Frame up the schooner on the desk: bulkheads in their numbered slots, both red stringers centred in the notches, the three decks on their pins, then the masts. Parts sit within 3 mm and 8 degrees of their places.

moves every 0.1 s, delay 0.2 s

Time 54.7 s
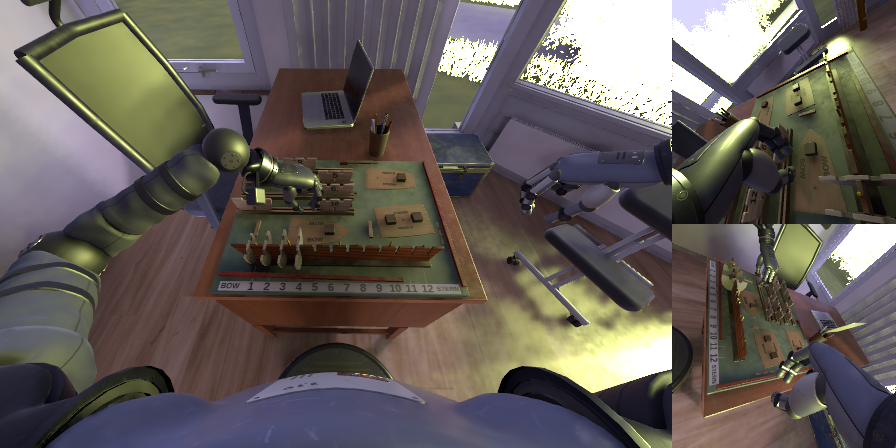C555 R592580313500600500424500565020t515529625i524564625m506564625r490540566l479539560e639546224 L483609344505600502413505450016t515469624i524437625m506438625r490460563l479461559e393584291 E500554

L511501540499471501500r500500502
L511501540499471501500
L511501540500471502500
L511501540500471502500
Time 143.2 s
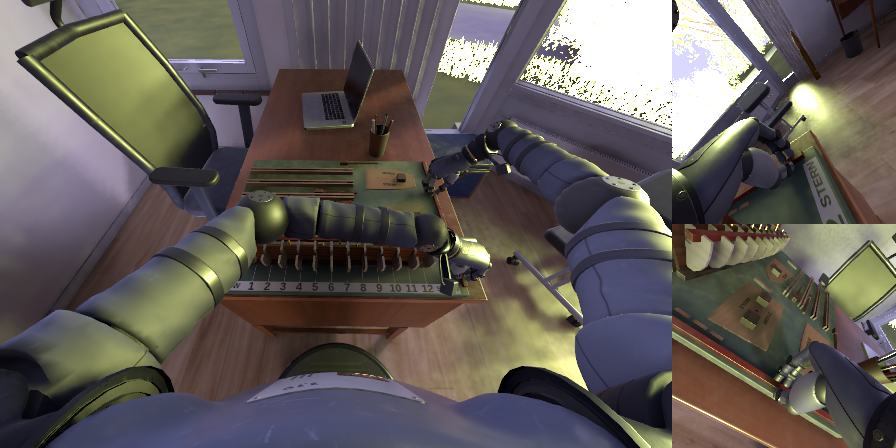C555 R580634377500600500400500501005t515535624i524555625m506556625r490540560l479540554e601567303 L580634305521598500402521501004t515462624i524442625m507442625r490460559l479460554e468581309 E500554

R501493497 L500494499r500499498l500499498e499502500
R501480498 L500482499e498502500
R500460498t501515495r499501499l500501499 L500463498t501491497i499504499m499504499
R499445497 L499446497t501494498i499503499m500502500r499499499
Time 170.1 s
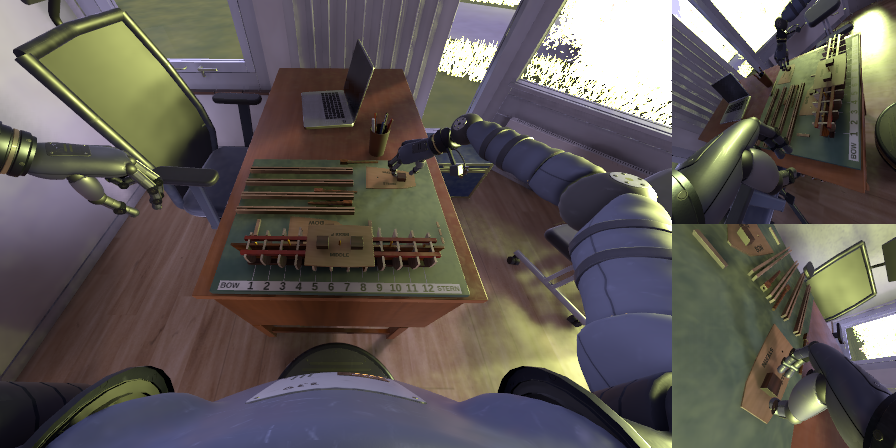C555 R556631393503595532400500509033t515523625i523571625m506571626r490540566l479539560e601566303 L413579316500600500423500437020t515471625i524436626m506436626r490460566l478461560e362550230 E500554

Rt500505500i500495500m500494500
Rt499500500i500495500m500494500
Ri500494500m500499500
Rt500500499i500494500m500500499
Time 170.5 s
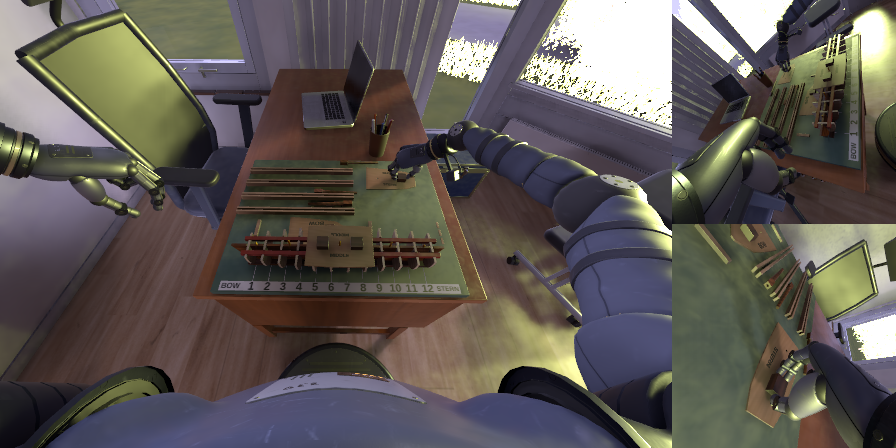C555 R556632393502595532400500509026t515525625i523566626m507565626r490540566l479539560e600567304 L413580316500600500423500437020t515471625i524436626m506436626r490460566l478461560e362550230 E500554

Ri500494499
R502503498t500504499i500498499m500498499
Rt501511498i500496498m500495498r500500499l500500499
Rt501518496i499493498m499492498r500500497l500500497
Rt502521495i499490497m499491497l501500497
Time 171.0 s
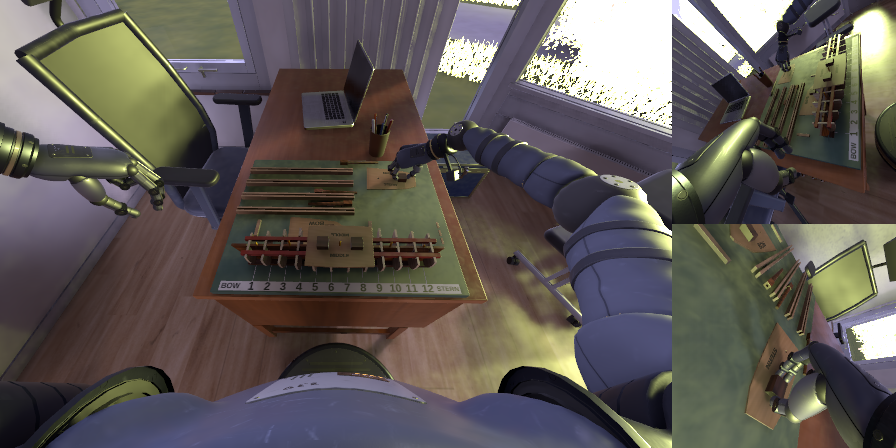C555 R556633393502595532400499509024t515524624i524563625m507564625r490540565l479539559e600567304 L413580316500600500423500437020t515471625i524436626m506436626r490460566l478461560e362550230 E500554

Rr500500497
Rt502519495r500500497l501501497
R501501498
R501492498r500500497l500500498
R501479498r500500497l500500498
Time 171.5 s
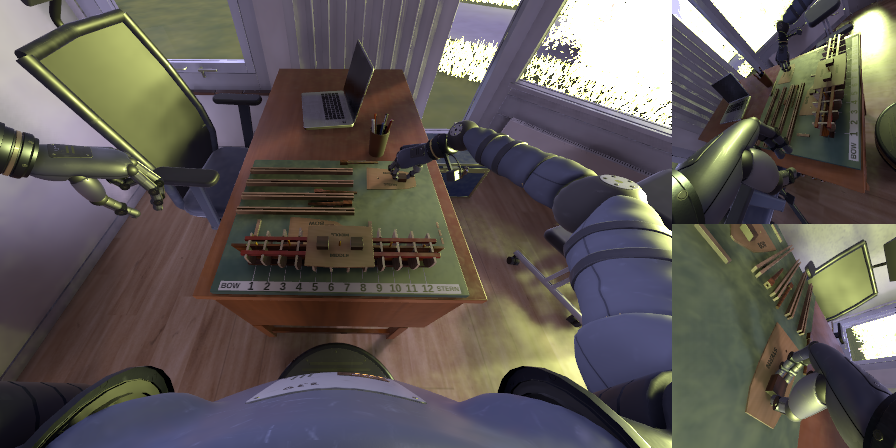C555 R556632393502595532400499509023t515525624i524563625m506563625r490540561l479539555e600567304 L413580316500600500423500437020t515471625i524436626m506436626r490460566l478461560e362550230 E500554

R501459498t501513497i499493498m500494498l500500498
R500445495r500501498l500501498
R499443483e515471492
R498453468500499500500r499501499l500501499e523473485
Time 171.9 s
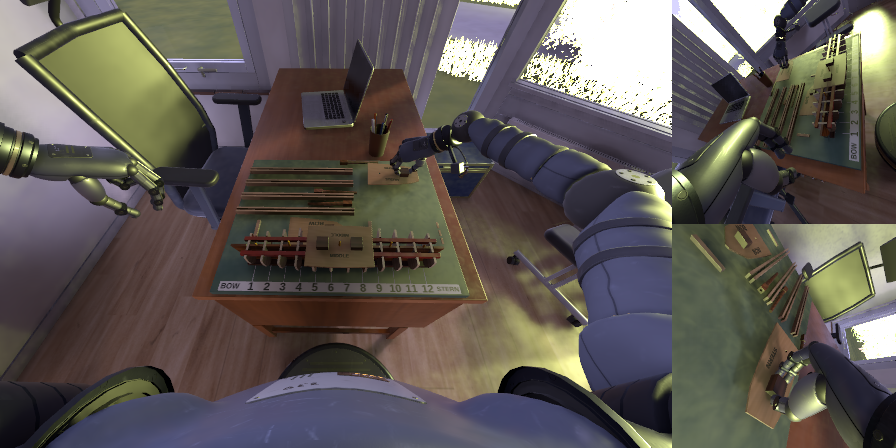C555 R556617393503595532400500509023t515525625i524563625m506564625r491540558l479540553e604560302 L413580316500600500423500437020t515471625i524436626m506436626r490460566l478461560e362550230 E500554

R498473452t501515497m500493497r499501499l500501499e530483476
R498491440500499500500t501516496i499492498m500492497e533493468
R498499435t502518495i499491497m499491496r500501499l500501499e532496464
R497501435499498501500t502519495r500501499e528497464
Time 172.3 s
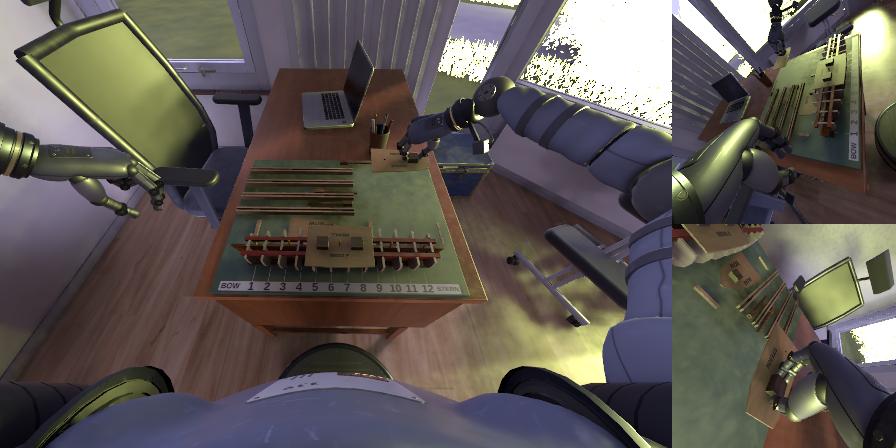C555 R555604378503594533400500508023t515525625i524563625m507564625r490541557l478541552e618551290 L413580316500600500423500437020t515471625i524436626m506436626r490460566l478461560e362550230 E500554

R496501435i498491497r500502499e523498466
R496501435499498500500
R497501435
R497502436499498500500
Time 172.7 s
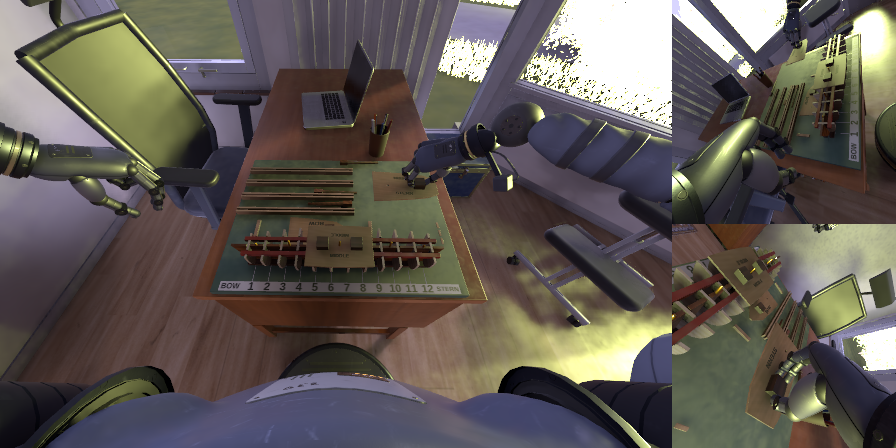C555 R554604350502594533400500506023t515525625i524563625m506563625r490543556l478542551e630549273 L413580316500600500423500437020t515471625i524436626m506436626r490460566l478461560e362550230 E500554

R498502441
R498501449
R498501463499499500500
R499502477
